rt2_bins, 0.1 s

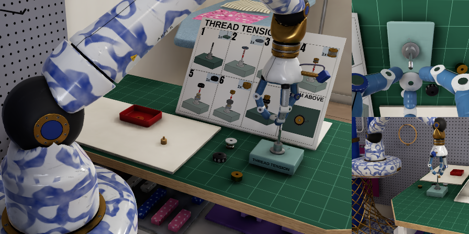R 590 -194 122, 0 0 -100, -87 49 0, 26, tips 0 -20 146, 18 11 146, -19 11 146. Base. Camera -349 -438 551, 80 43 -42, 49 -87 2

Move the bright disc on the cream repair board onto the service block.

0 128 128 128 128 128 128 235 128 128 128 128 128 128 128 128 128 128 128 128
